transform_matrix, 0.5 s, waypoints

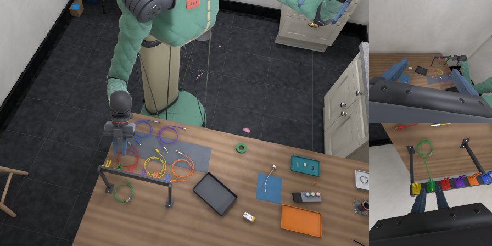R 389 -638 266, 47 -49 -73, 72 69 0, 24. L 618 57 735, 19 -89 -41, -97 -23 4, 110. Camera 892 -812 1358, -34 37 -87, 67 74 4
right matrix: -0.505 0.722 0.473 0.389 0.528 0.692 -0.492 -0.638 -0.683 0.001 -0.731 0.266; gripper: 0.024
left matrix: 0.128 -0.973 0.193 0.618 -0.386 -0.228 -0.894 0.057 0.913 0.040 -0.405 0.735; gripper: 0.110

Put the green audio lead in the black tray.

right matrix: -0.465 0.750 0.471 0.415 0.524 0.662 -0.536 -0.666 -0.714 -0.003 -0.701 0.239
left matrix: 0.127 -0.973 0.193 0.618 -0.386 -0.228 -0.894 0.057 0.914 0.039 -0.405 0.735
